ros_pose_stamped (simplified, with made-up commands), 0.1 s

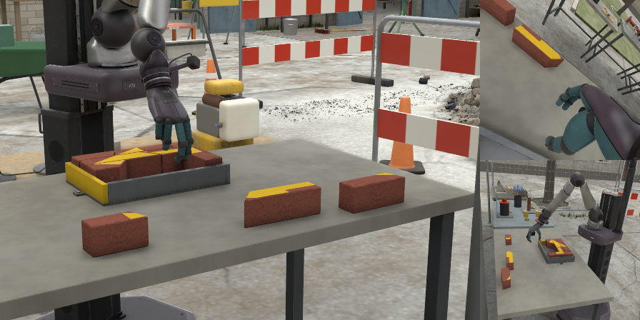R 476 -223 921, -12 4 -99, 93 -34 -13, 58, tips 15 10 124, 24 83 125, 6 84 125, -10 40 66, -21 39 59. Base. Camera 1632 -1463 1340, -60 76 -25, 79 62 0
pose: {position: {x: 0.4758, y: -0.2231, z: 0.9206}, orientation: {x: -0.818, y: -0.572, z: 0.039, w: 0.051}}
gripper: {position: 0.0580}
thumb: {thumb_x: 0.0147, thumb_y: 0.0104, thumb_z: 0.1245}
index: {index_x: 0.0238, index_y: 0.0832, index_z: 0.1255}
middle: {middle_x: 0.0059, middle_y: 0.0835, middle_z: 0.1253}
ring: {ring_x: -0.0096, ring_y: 0.0398, ring_z: 0.0664}
little: {little_x: -0.0212, little_y: 0.0390, little_z: 0.0594}
base: {forward: 0.0000, left: 0.0000, turn_left: 0.000}

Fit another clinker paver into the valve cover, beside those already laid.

pose: {position: {x: 0.5556, y: -0.2008, z: 0.9209}, orientation: {x: -0.824, y: -0.565, z: 0.023, w: 0.032}}
gripper: {position: 0.0583}
thumb: {thumb_x: 0.0148, thumb_y: 0.0101, thumb_z: 0.1245}
index: {index_x: 0.0238, index_y: 0.0834, index_z: 0.1255}
middle: {middle_x: 0.0058, middle_y: 0.0837, middle_z: 0.1254}
ring: {ring_x: -0.0097, ring_y: 0.0398, ring_z: 0.0665}
little: {little_x: -0.0209, little_y: 0.0389, little_z: 0.0594}
base: {forward: -0.0001, left: 0.0000, turn_left: 0.000}
